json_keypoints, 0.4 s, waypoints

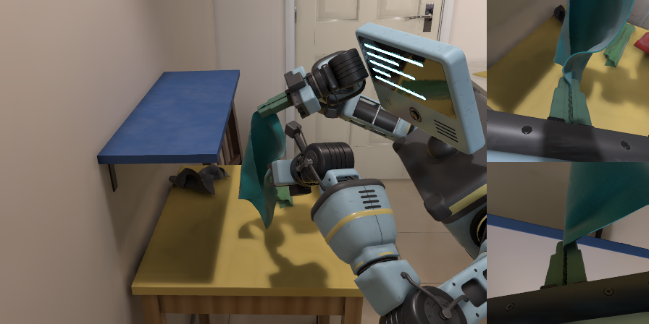R 594 -26 341, 90 0 -44, -20 89 -40, 2. L 567 94 221, 45 -70 -56, -89 -42 -18, 2. Base. Camera 563 1013 715, 7 -90 -44, -100 -6 -5
{"right": {"points": [486.5, -26.2, 393.7, 596.6, -35.5, 345.6, 592.2, -15.9, 336.8]}, "left": {"points": [513.5, 178.4, 287.9, 557.5, 89.8, 219.1, 576.9, 99.1, 223.1]}, "base": [0.0, 0.0, 0.000]}

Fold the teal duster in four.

{"right": {"points": [486.4, -26.4, 393.8, 596.6, -36.1, 345.9, 592.0, -15.6, 336.8]}, "left": {"points": [513.2, 178.2, 287.7, 556.9, 89.4, 218.8, 577.2, 99.2, 223.0]}, "base": [0.0, 0.2, 0.000]}
